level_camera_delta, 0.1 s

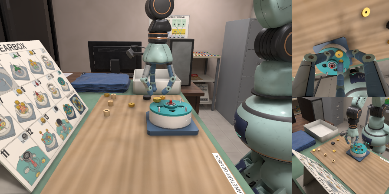R 36 174 607, 0 100 0, 72 0 70, 35, tips 0 -26 146, 22 13 146, -22 13 146. Base. Camera 288, 0 31 95, 100 -1 0

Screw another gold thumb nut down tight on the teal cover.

R493495509500471500501t500500500i501500500m500500500 B500500500
